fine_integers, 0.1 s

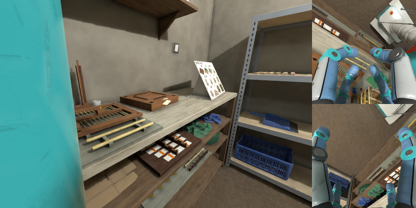R 445 -66 268, 0 0 -100, 0 100 0, 126, tips 0 -73 123, 72 0 123, 0 72 123, -72 0 123. L 395 205 368, 0 0 -100, 0 -100 0, 31, tips 0 22 123, 22 0 123, 0 -22 123, -22 0 123. Base. Head 55 16. Camera 133 77 215, 55 79 -28, 82 -57 0
44529,-6645,26840,16,-31372,-1,12610,0,-7258,12320,7237,0,12328,0,7241,12326,-7239,0,12327,39478,20525,36837,31406,9,-62,3131,0,2243,12327,2214,0,12306,0,-2228,12310,-2216,0,12307,0,0,0,9601,2808

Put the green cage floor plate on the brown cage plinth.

44353,-6658,26937,10,-31407,-4,12610,0,-7253,12323,7235,0,12329,0,7235,12329,-7235,0,12329,39273,20517,36913,31407,7,-7,3134,0,2208,12365,2209,0,12354,0,-2227,12358,-2210,0,12355,-1979,-173,237,9600,2807
